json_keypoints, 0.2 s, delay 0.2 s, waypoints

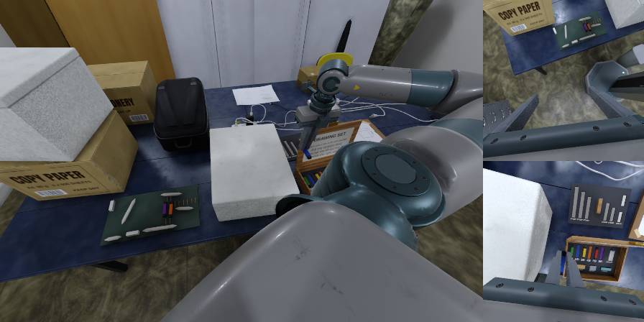R 264 -543 963, 0 1 -100, -52 -85 -1, 11. L 373 414 1114, 21 -22 -95, -71 -70 0, 128. Base. Head -45 52. Camera 105 -53 1449, 44 -44 -78, -70 -71 0
{"right": {"points": [264.6, -543.9, 1082.6, 272.4, -529.6, 962.7, 256.0, -556.4, 962.6]}, "left": {"points": [347.5, 439.8, 1228.0, 320.0, 362.0, 1113.7, 425.4, 465.9, 1113.4]}, "base": [0.0, 0.0, 0.000], "head": [-0.779, 0.901]}

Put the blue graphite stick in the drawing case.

{"right": {"points": [225.2, -580.5, 1024.8, 232.4, -567.2, 904.9, 218.1, -593.1, 904.8]}, "left": {"points": [347.6, 440.1, 1227.8, 320.1, 362.3, 1113.5, 425.5, 466.2, 1113.3]}, "base": [-0.2, 0.1, 0.000], "head": [-0.776, 0.899]}
